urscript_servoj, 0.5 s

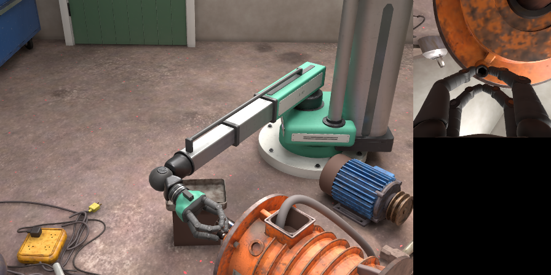R joints -55 210 210 80 -82 -163, 383 907 300, -72 67 -17, -69 -67 27, 17, tips 19 -16 146, 18 17 146, -18 6 144, -18 -5 144. Torso joints 13. Camera 349 1907 1184, 6 -86 -51, -100 -6 -1
servoj([-0.9679, 0.210, 0.210, 1.3947, -1.4244, -2.8388])
rq_move(221)
set_thumb([0.019, -0.016, 0.146])
set_index([0.018, 0.017, 0.146])
set_middle([-0.018, 0.006, 0.144])
set_ring([-0.018, -0.005, 0.144])
set_torso([0.013])

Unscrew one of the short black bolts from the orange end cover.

servoj([-0.9693, 0.210, 0.210, 1.3924, -1.4224, -2.8482])
rq_move(193)
set_thumb([0.018, -0.022, 0.146])
set_index([0.018, 0.024, 0.146])
set_middle([-0.018, 0.020, 0.145])
set_ring([-0.018, -0.020, 0.145])
